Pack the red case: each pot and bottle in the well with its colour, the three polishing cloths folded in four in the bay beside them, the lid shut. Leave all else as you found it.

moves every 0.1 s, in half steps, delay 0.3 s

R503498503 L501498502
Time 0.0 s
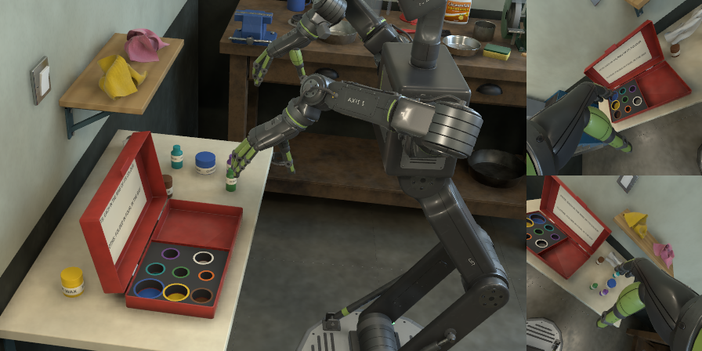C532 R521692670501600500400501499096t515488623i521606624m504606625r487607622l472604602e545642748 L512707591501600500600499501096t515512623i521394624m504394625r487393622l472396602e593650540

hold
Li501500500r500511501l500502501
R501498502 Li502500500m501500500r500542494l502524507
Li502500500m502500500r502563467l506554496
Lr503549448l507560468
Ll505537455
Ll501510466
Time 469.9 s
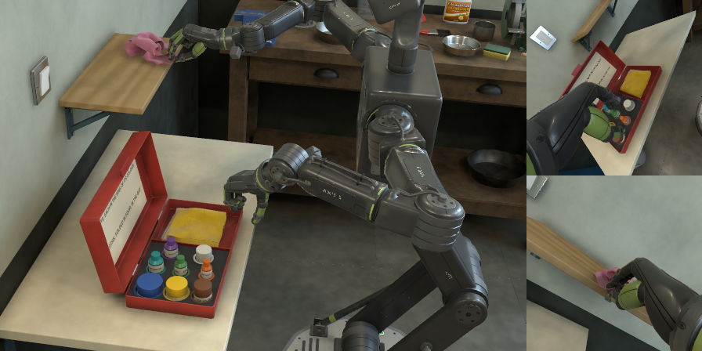C532 R449700720432573506427432506000t516542623i523554625m505553624r490542558l479541553e550674774 L503727577494600506571509430040t515480625i523426625m506426625r490460566l478460559e588687520

hold
R502498501
R502494501
R502486501499500498500i498489496
R504480501
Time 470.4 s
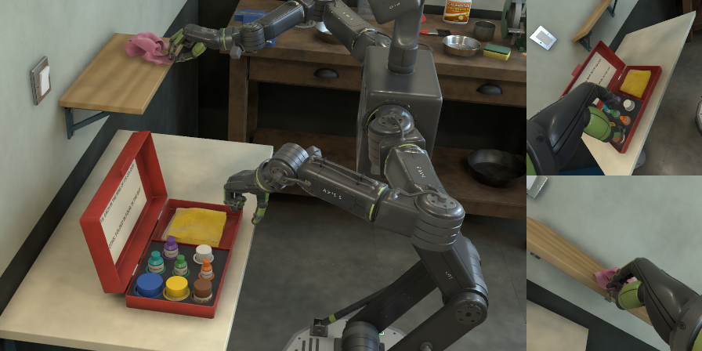C532 R449700720432573506427432506000t516542623i524554625m507553624r490543556l478542551e550674774 L503727577494600506571509430040t515480625i523426625m506426625r490460566l478460559e588687520

R504474501499500496500
R504472501499502496500t501517493
R504470499501502496500
R504472499501502496500
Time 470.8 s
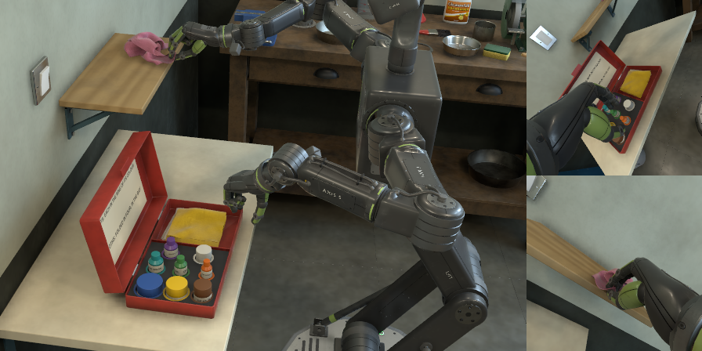C532 R449699720433574505426433506000t516542623i524553625m507552624r490543556l478542551e551673774 L503727577494600506571509430040t515480625i523426625m506426625r490460566l478460559e588687520

R502472501499500496500
R502472501499500496500
R504468499499502496500
R506466500499502496500
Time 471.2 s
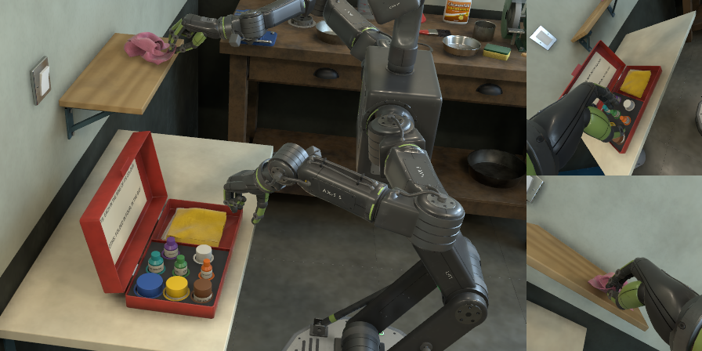C532 R450693720436576506424435507000t516542623i525553625m507552624r490543556l478542551e551670773 L503727577494600506571509430040t515480625i523426625m506426625r490460566l478460559e588687520

R506464500499500496500
R507462498499500496500
R507458496499500496500
R507456496500500494500e505470491
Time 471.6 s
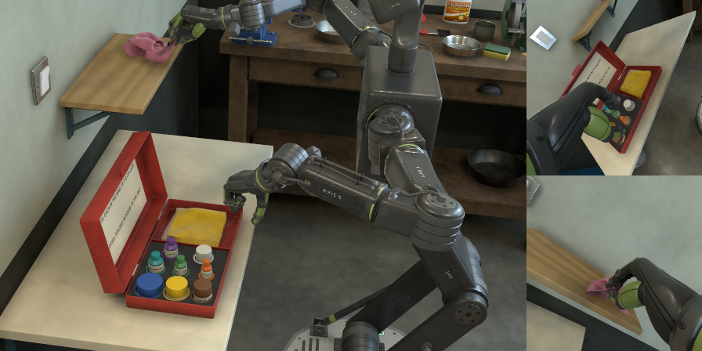C532 R450687720439579506422438508000t517542623i525553625m507552624r490543556l478542551e551666772 L503727577494600506571509430040t515480625i523426625m506426625r490460566l478460559e588687520

R509454496500500494500e505468489
R509454496499500496500
R509456496499500496500
R509456498499500496500
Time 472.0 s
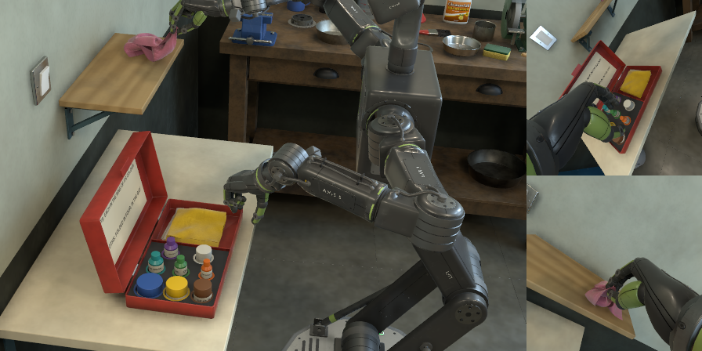C532 R451680719441581506420441508000t517542623i525553625m507552624r490543556l478542551e552661770 L503727577494600506571509430040t515480625i523426625m506426625r490460566l478460559e588687520

R509454498499500496500
R509456496499500496500
R510456494501500496500
R512460493501500496500
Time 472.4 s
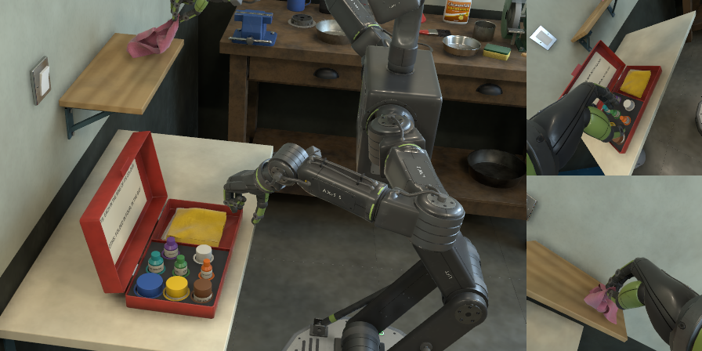C532 R452669718445583505417445508000t517542623i525553625m507552624r490543556l478542551e552656768 L503727577494600506571509430040t515480625i523426625m506426625r490460566l478460559e588686520

R515460492
R515462490
R517464490499500498500
R517466490
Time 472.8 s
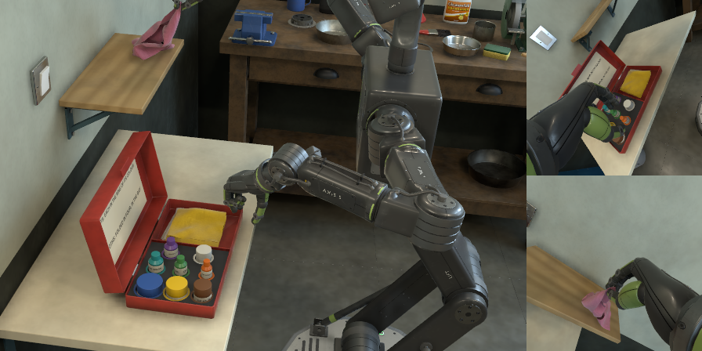C532 R454662716447585506416447508000t517542623i525553625m507552624r490543556l478542551e552652766 L503727577494600506571509430040t515480625i523426625m506426625r490460566l478460559e588686520

R517464490
R517462490
R517464490501500498500
R517466490e506476485
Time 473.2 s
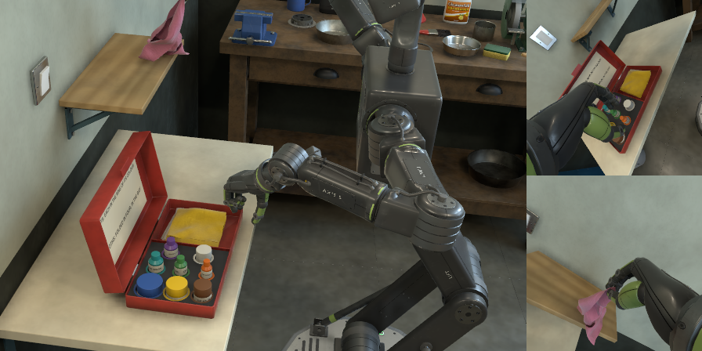C532 R457653714449586505415449508000t517542623i525553625m507552624r490543556l478542551e553648764 L503727577494600506571509430040t515480625i523426625m506426625r490460566l478460559e588686520

R515468490
R514472493498502499500
R512480495
R507486498
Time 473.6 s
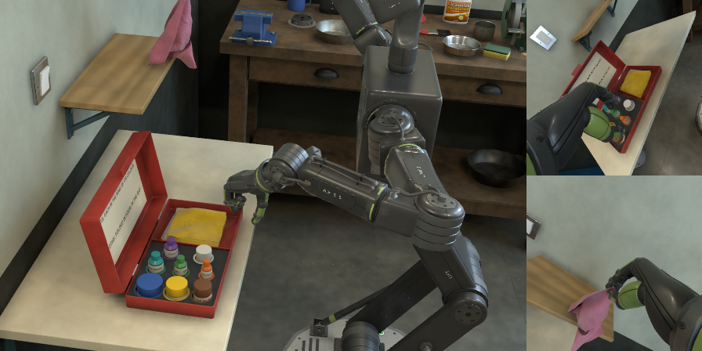C532 R460646711450586505414449508000t517542623i525553625m507552624r490543556l478542551e553644761 L503727577494600506571509430040t515480625i523426625m506426625r490460566l478460559e588686520

hold
R503496503
hold
hold
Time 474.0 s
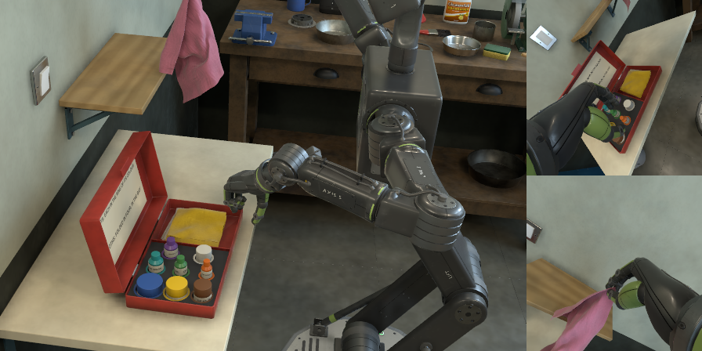C532 R462642709450587505414450509000t517542623i525553625m507552624r490543556l478542551e554642759 L503727577494600507571509430040t515480625i523426625m506426625r490460566l478460559e588686520

hold
hold
R503498505
hold
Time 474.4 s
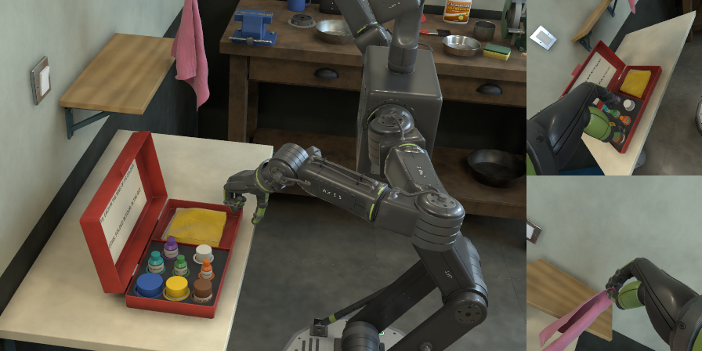C532 R462641709450587505414450509000t517542623i525553625m507552624r490543556l478542551e554642759 L503727577494600506571509430040t515480625i523426625m506426625r490460566l478460559e588686520

hold
R503498503
hold
hold
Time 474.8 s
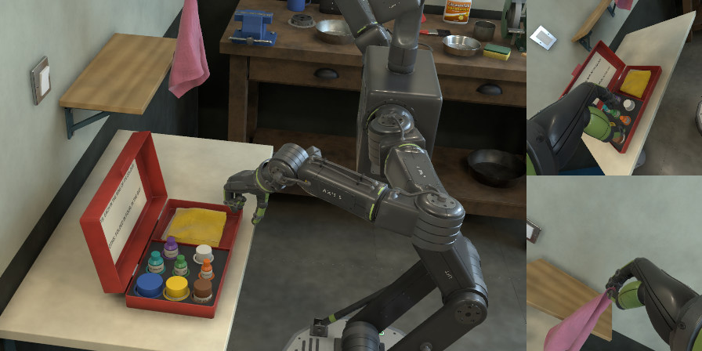C532 R462641710450586505414450509000t517542623i525553625m507552624r490543556l478542551e554642759 L503727577494600507571509430040t515480625i523426625m506426625r490460566l478460559e588686520

hold
hold
hold
hold
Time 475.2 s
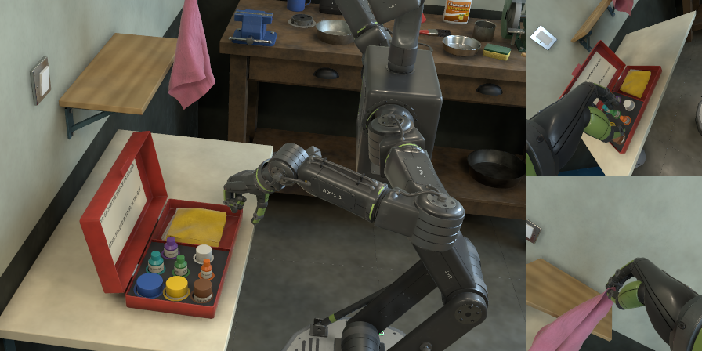C532 R462641710450587505414450509000t517542623i525553625m507552624r490543556l478542551e554642759 L503727577494600506571509430040t515480625i523426625m506426625r490460566l478460559e588686520

hold
hold
hold
hold
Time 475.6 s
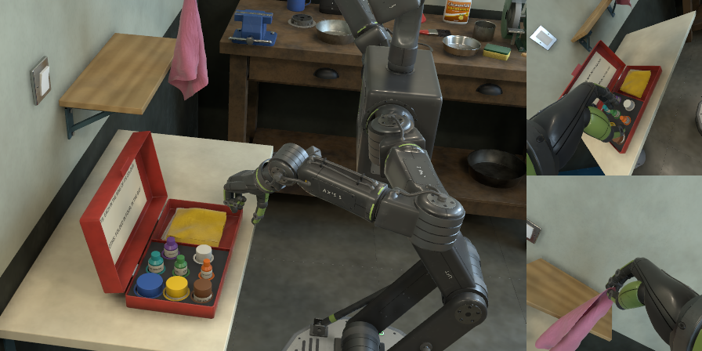C532 R462641710450587505414450509000t517542623i525553625m507552624r490543556l478542551e554642759 L503727577494600506571509430040t515480625i523426625m506426625r490460566l478460559e588686520

hold
hold
hold
hold
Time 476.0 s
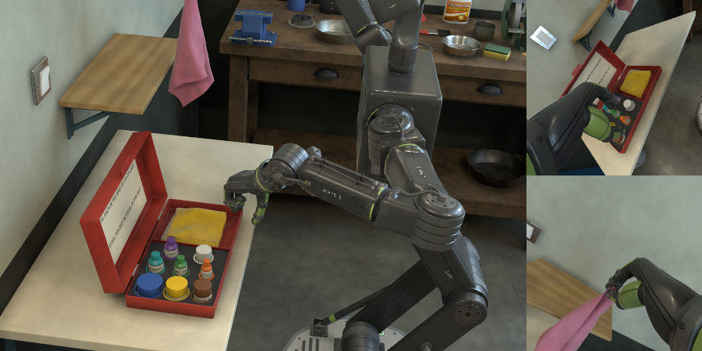C532 R462641710450586505414450509000t517542623i525553625m507552624r490543556l478542551e554642759 L503727577494600507571509430040t515480625i523426625m506426625r490460566l478460559e588686520

hold
hold
hold
hold
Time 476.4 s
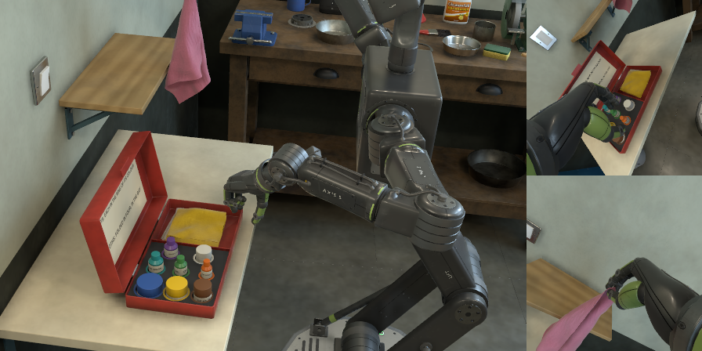C532 R462641710450586505414450509000t517542623i525553625m507552624r490543556l478542551e554642759 L503727577494600507571509430040t515480625i523426625m506426625r490460566l478460559e588686520

hold
hold
hold
hold
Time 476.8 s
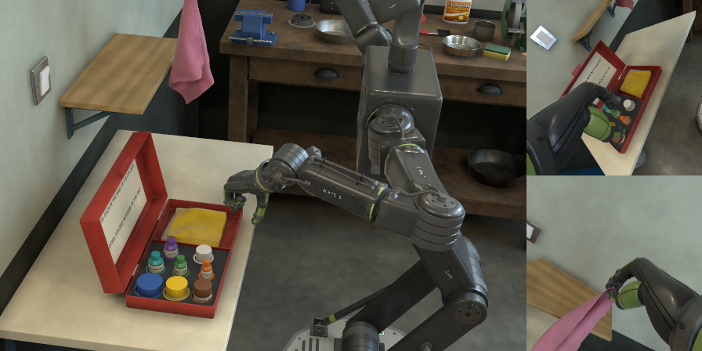C532 R462641710450587505414450509000t517542623i525553625m507552624r490543556l478542551e554642759 L503727577494600507571509430040t515480625i523426625m506426625r490460566l478460559e588686520

hold
hold
hold
hold
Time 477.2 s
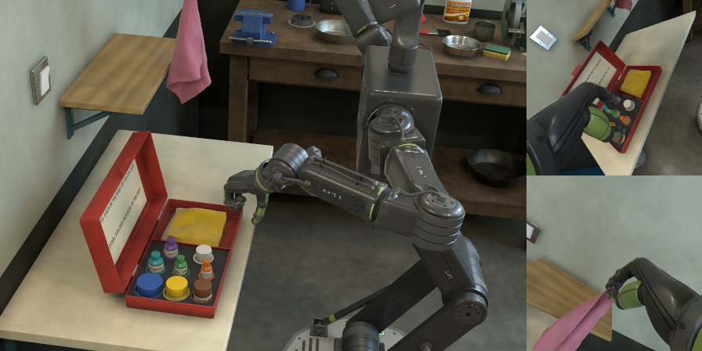C532 R462641710450586505414450509000t517542623i525553625m507552624r490543556l478542551e554642759 L503727577494600507571509430040t515480625i523426625m506426625r490460566l478460559e588686520

hold
hold
hold
hold
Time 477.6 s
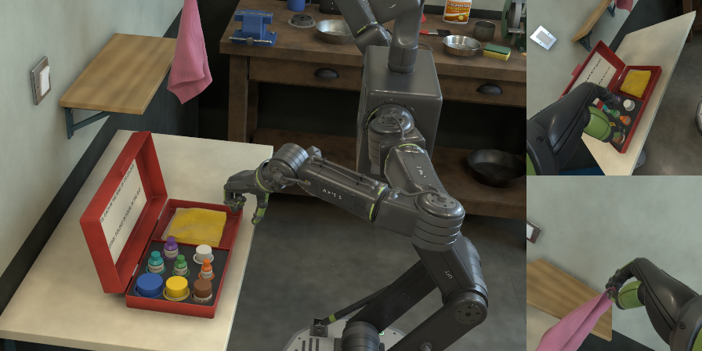C532 R462641710450586505414450509000t517542623i525553625m507552624r490543556l478542551e554642759 L503727577494600507571509430040t515480625i523426625m506426625r490460566l478460559e588686520

hold
hold
hold
hold
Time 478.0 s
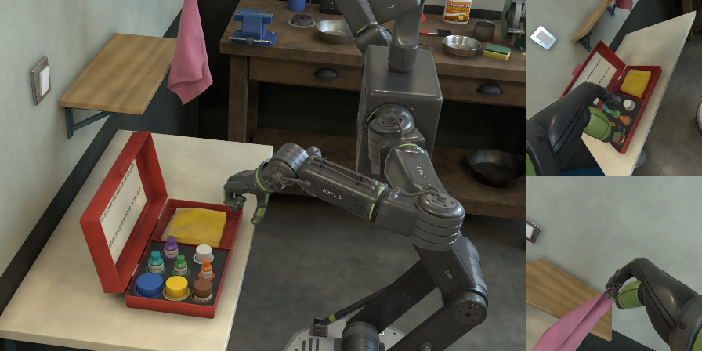C532 R462641710450586505414450509000t517542623i525553625m507552624r490543556l478542551e554642759 L503727577494600507571509430040t515480625i523426625m506426625r490460566l478460559e588686520

hold
hold
hold
hold
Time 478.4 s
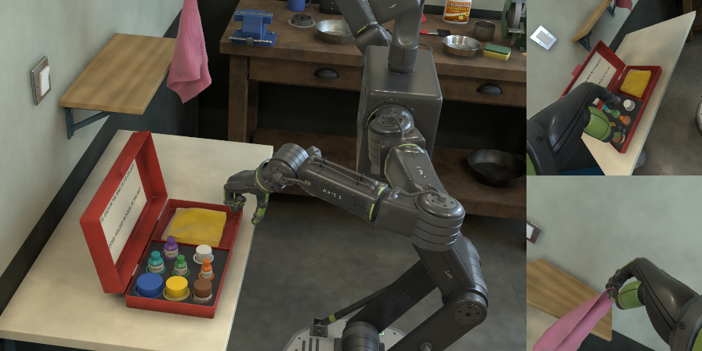C532 R462641710450586505414450509000t517542623i525553625m507552624r490543556l478542551e554642759 L503727577494600507571509430040t515480625i523426625m506426625r490460566l478460559e588686520

hold
hold
hold
hold
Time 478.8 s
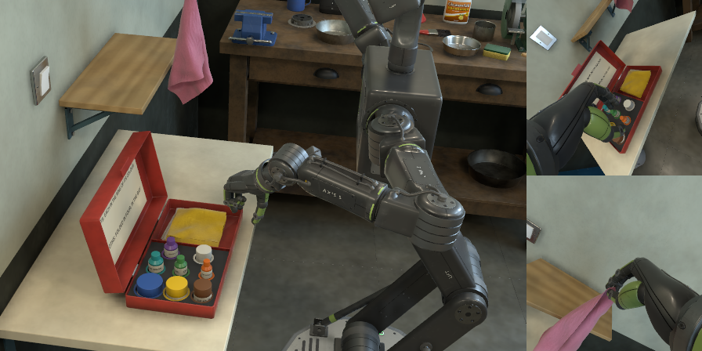C532 R462641710450587505414450509000t517542623i525553625m507552624r490543556l478542551e554642759 L503727577494600507571509430040t515480625i523426625m506426625r490460566l478460559e588686520

hold
hold
hold
hold
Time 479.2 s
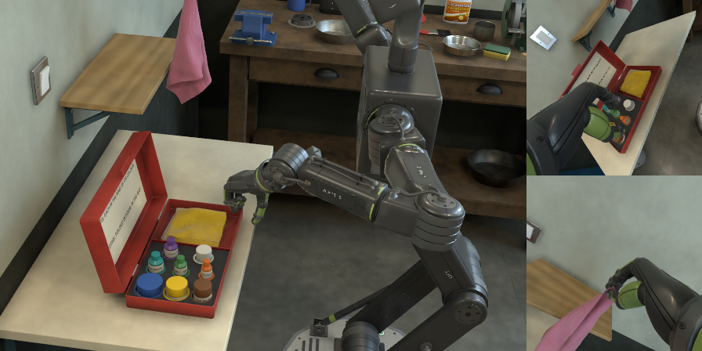C532 R462641710450587505414450509000t517542623i525553625m507552624r490543556l478542551e554642759 L503727577494600507571509430040t515480625i523426625m506426625r490460566l478460559e588686520

hold
hold
hold
hold
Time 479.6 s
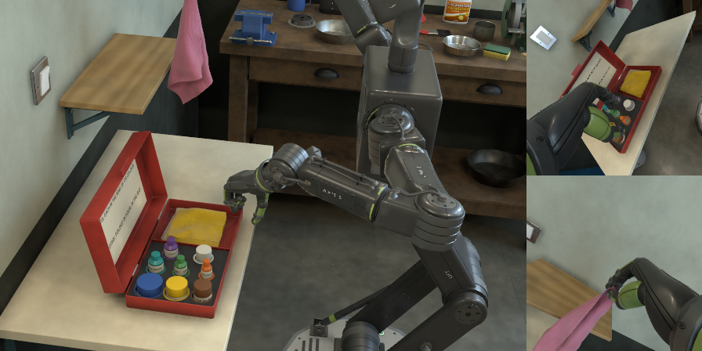C532 R462641710450586505414450509000t517542623i525553625m507552624r490543556l478542551e554642759 L503727577494600507571509430040t515480625i523426625m506426625r490460566l478460559e588686520

hold
hold
hold
hold
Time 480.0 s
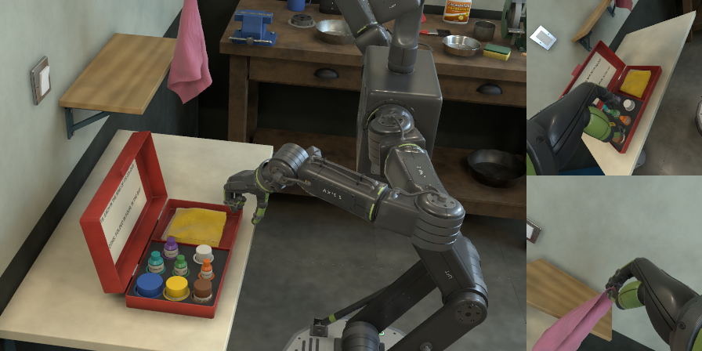C532 R462641710450586505414450509000t517542623i525553625m507552624r490543556l478542551e554642759 L503727577494600507571509430040t515480625i523426625m506426625r490460566l478460559e588686520

hold
hold
hold
hold
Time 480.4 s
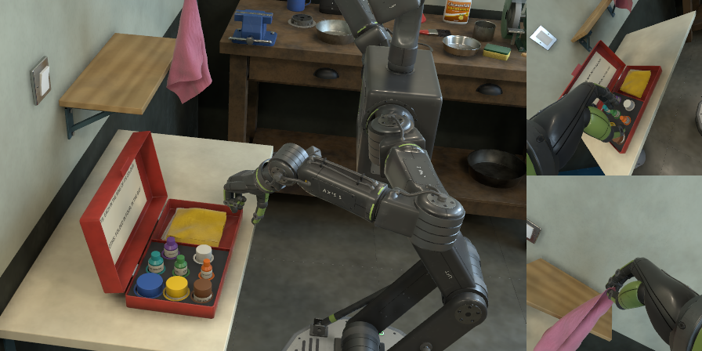C532 R462641710450587505414450509000t517542623i525553625m507552624r490543556l478542551e554642759 L503727577494600507571509430040t515480625i523426625m506426625r490460566l478460559e588686520

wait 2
R504500499501500498500 L500498506
R507504498 L499498510
R510510494499500498500 L497498518501500502500
R511514491499500496500 L496496524
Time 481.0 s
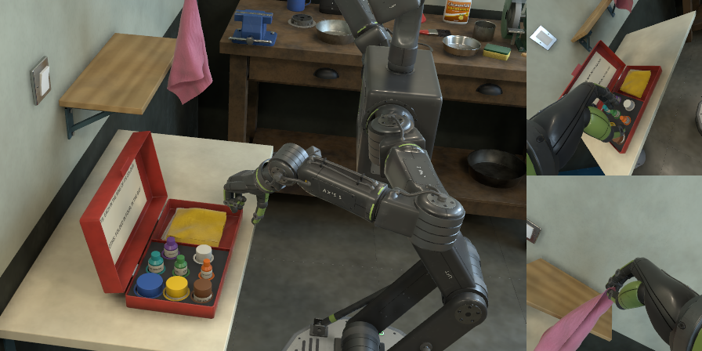C532 R462641710450587505414450509000t517542623i525553625m507552624r490543556l478542551e554642759 L503727577494600507571509430040t515480625i523426625m506426625r490460566l478460559e588686520

R514518487500500494500 L494496531501500502500
R514522485500498494500 L491498533503500503500
R515524483498500493500 L491498535503500503500
R515524483498500493500 L491498535503500505500
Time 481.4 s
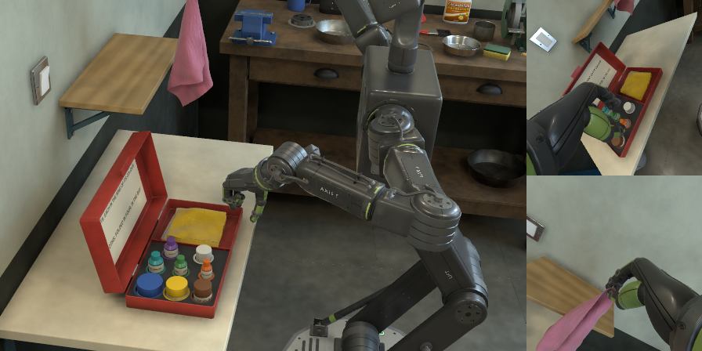C532 R463643709452587505413451509000t517542623i525553625m507552624r490543556l478542551e554642759 L502727579493600507571510430040t515480625i523426625m506426625r490460566l478460559e585687520

R515522483500500494500 L491496535503500505500
R515522483500500494500 L493498535503500503500
R515524483500500492500 L493498535503500503500
R514524485500500492500 L491498535503502503500
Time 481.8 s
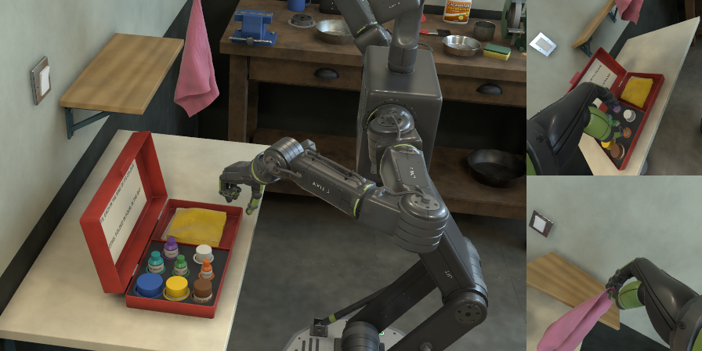C532 R466649704457590504410456509000t517542623i525553625m507552624r490543556l478542551e553642759 L500727587491599509571513431040t515480625i523426625m506426625r490460566l478460559e580687519

R514524487498500493500 L491498535503500503500
R511524489497500495500 L491498535503500505500
R511524491499500496500 L493496535
R511524491500500494500 L493496533501500502500
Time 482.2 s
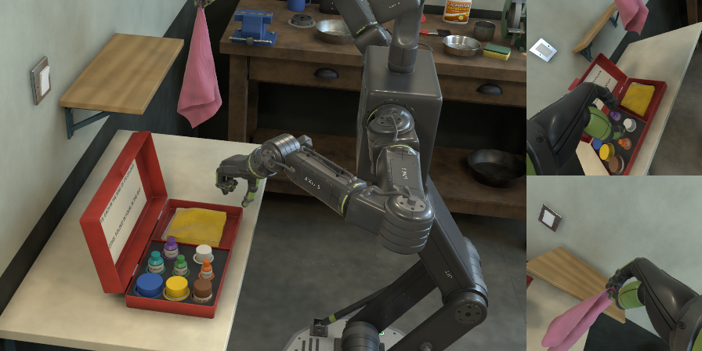C532 R469654701461592505408461509000t517542623i525553625m507552624r490543556l478542551e552642758 L498727593489599511571516431040t515480625i523426625m506426625r490460566l478460559e574688520

R509524490 L493498533503500503500
R507526489499500496500 L491498533503500503500
R506528491499498496500 L491498533503500503500
R506526491500500494500e497500497 L491498533
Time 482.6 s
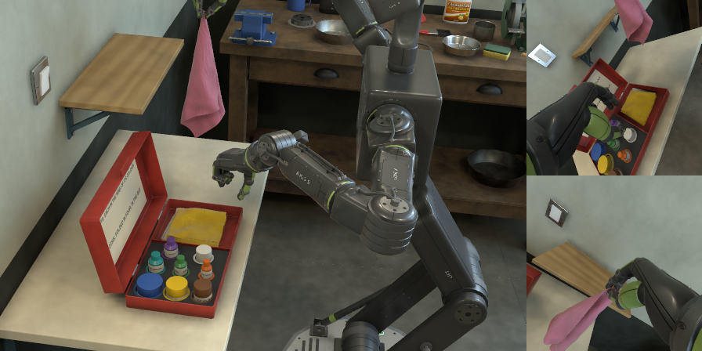C532 R471660698465594504407465509000t517542623i525553625m507552624r490543556l478542551e551642757 L495727602487598513570519431040t515480625i523426625m506426625r490460566l478460559e567690520

R506526491500500494500e497498495 L493498533501500502500
R508524492 L493496533503500505500
R508526492499500496500 L493498533
R508526492499500496500 L494498531503500503500
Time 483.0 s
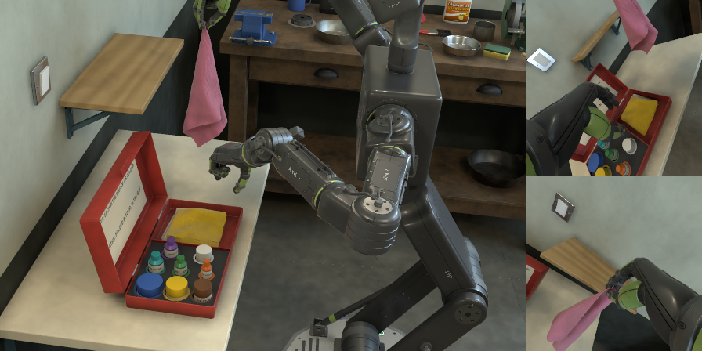C532 R472667695469595503405469509000t517542623i525553625m507552624r490543556l478542551e550643757 L492727608485598515570521431040t515480625i523426625m506426625r490460566l478460559e560691522

R506524491499500496500 L492498529
R506520493499500496500 L495498526501500502500
R505514495 L497498518e481498507
R504508499501500498500 L499498512
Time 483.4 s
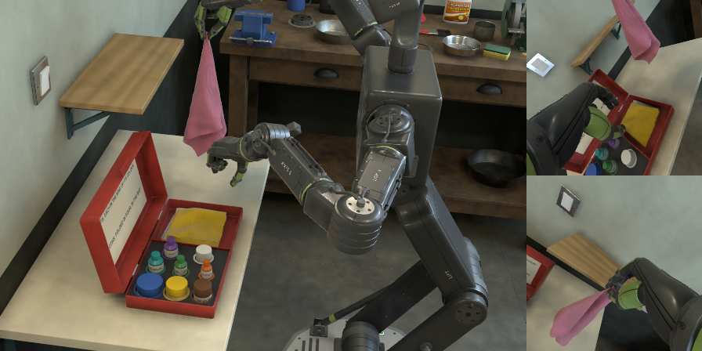C532 R473673693472596503404472509000t517542623i525553625m507552624r490543556l478542551e548644756 L490727615483597517569524432040t515480625i523426625m506426625r490460566l478460559e553693524

hold
hold
hold
hold
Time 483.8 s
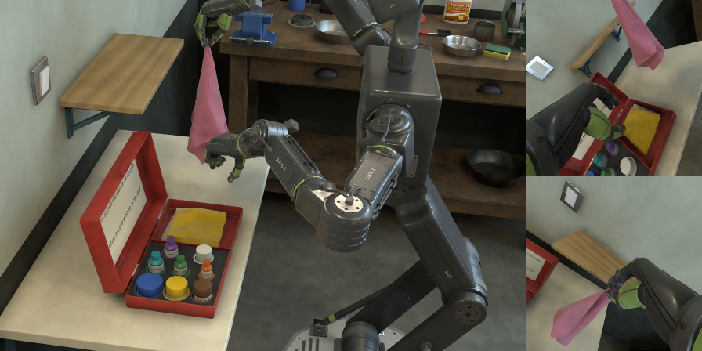C532 R474676692474597503404474509000t517542623i525553625m507552624r490543556l478542551e547644756 L489727619482597518569525432040t515480625i523426625m506426625r490460566l478460559e548693526

hold
hold
hold
hold
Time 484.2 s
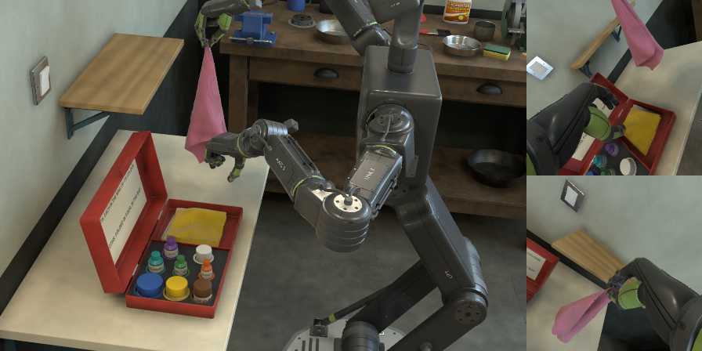C532 R474676692475597503404475509000t517542623i525553625m507552624r490543556l478542551e547644756 L489727619482597518569525432040t515480625i523426625m506426625r490460566l478460559e548693526

hold
hold
hold
hold
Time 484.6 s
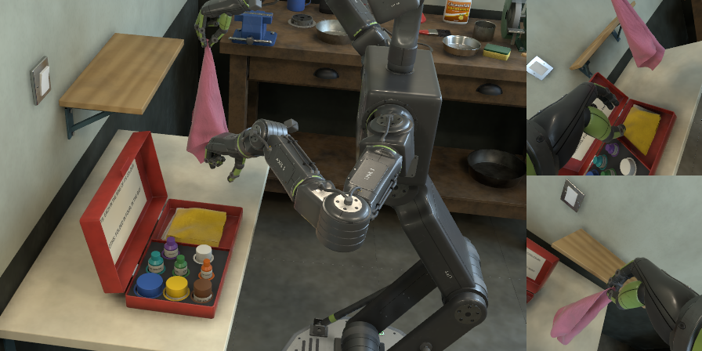C532 R474676692475597503404475509000t517542623i525553625m507552624r490543556l478542551e547644756 L489727619482597518569525432040t515480625i523426625m506426625r490460566l478460559e548693526

hold
hold
hold
hold
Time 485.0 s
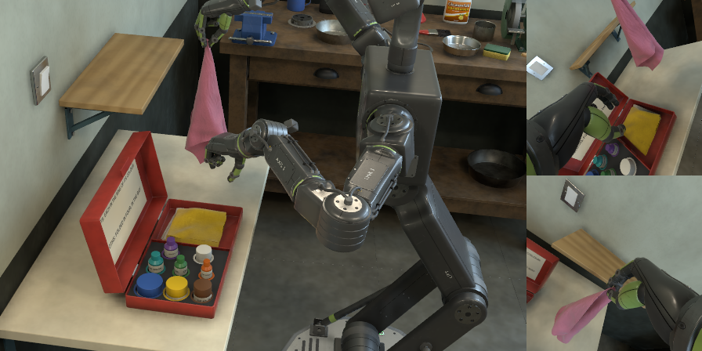C532 R474676692475597503404475509000t517542623i525553625m507552624r490543556l478542551e547644756 L489727619482597518569525432040t515480625i523426625m506426625r490460566l478460559e548693526

hold
hold
hold
hold
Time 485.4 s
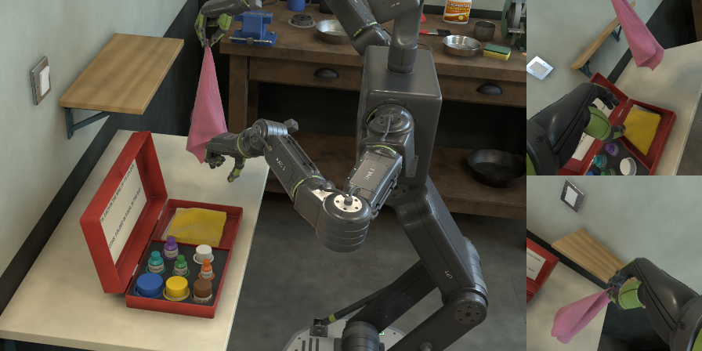C532 R474676692475597503404475509000t517542623i525553625m507552624r490543556l478542551e547644756 L489727619482597518569525432040t515480625i523426625m506426625r490460566l478460559e548693526

hold
hold
hold
hold
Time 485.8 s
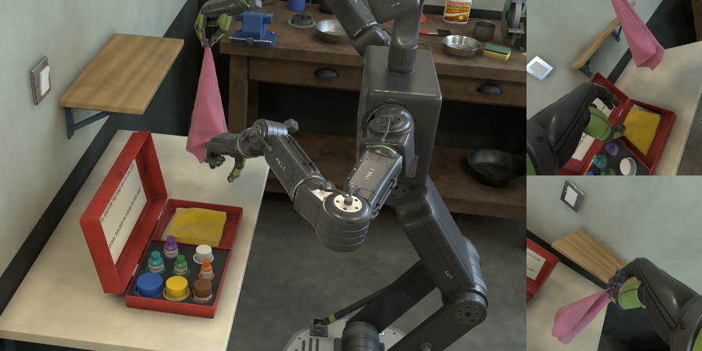C532 R474676692475597503404475509000t517542623i525553625m507552624r490543556l478542551e547644756 L489727619482597518569525432040t515480625i523426625m506426625r490460566l478460559e548693526

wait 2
R502498501498504499500
R502498501498508499500
R502498501497514497500
R502498501497520497500
R502498501495526495500
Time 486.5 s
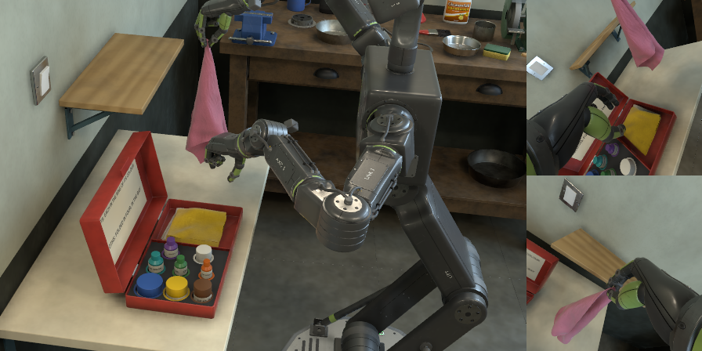C532 R474676692475597503404475511000t517542623i525553625m507552624r490543556l478542551e547644756 L489727619482597518569525432040t515480625i523426625m506426625r490460566l478460559e548693526

R502496501493530494500
R502496501493532494500
R504498501494532492500
R501498502494532492500
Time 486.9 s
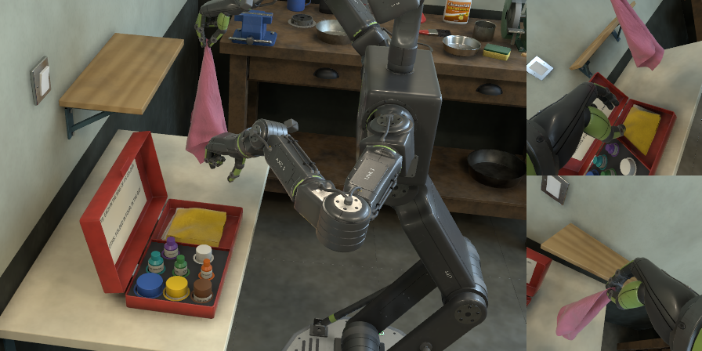C532 R474676692479598503406479527000t517542623i525553625m507552624r490543556l478542551e545642752 L489727619482597518569525432040t515480625i523426625m506426625r490460566l478460559e548693526

R501498502493530494500
R501498502493530494500
R501500502493532494500e490488466
R501500502494532492500
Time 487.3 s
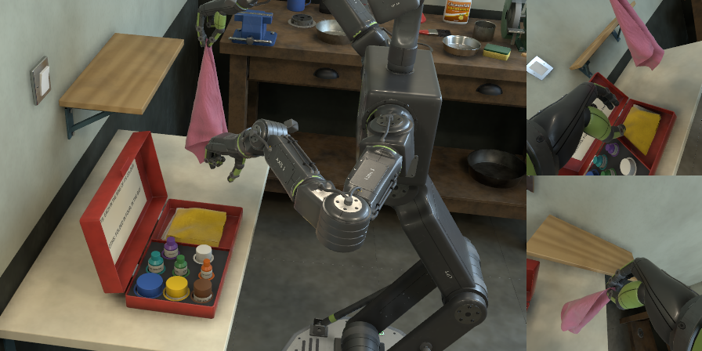C532 R474676692484599503413485547000t517542623i525553625m507552624r490543556l478542551e542639745 L489727619482597518569525432040t515480625i523426625m506426625r490460566l478460559e548693526

R501496502495530495500
R501498502495530495500
R503498503493532494500e493490465
R503498503494532492500e500482461
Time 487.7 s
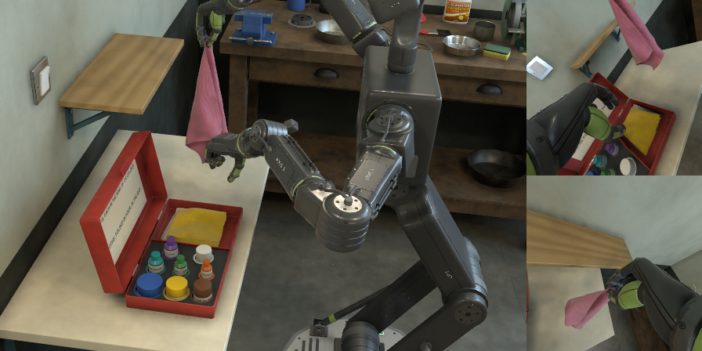C532 R474676692491600501428492569000t517542623i525553625m507552624r490543556l478542551e540637738 L489727619482597518569525432040t515480625i523426625m506426625r490460566l478460559e548693526

R503496503493532494500e503480459
R501498502493530494500e502484461
R501498502493530494500
R501498504493532494500
